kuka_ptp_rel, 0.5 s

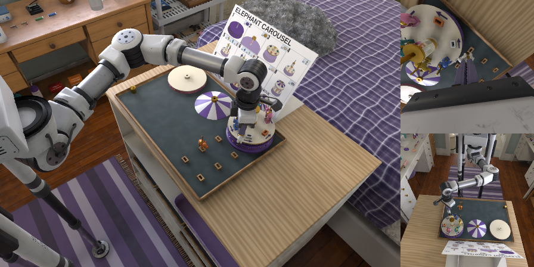R joints -33 100 88 91 80 91 -26, 775 -124 145, 0 0 -100, -53 -85 0, 3. Torso joints 681. Base. Camera 364 -550 858, 32 53 -79, 86 -51 0

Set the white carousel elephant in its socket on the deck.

PTP_REL {A1 0.94, A2 -0.20, A3 -1.18, A4 -2.53, A5 0.29, A6 1.72, A7 22.11}
GRIP(0.0)
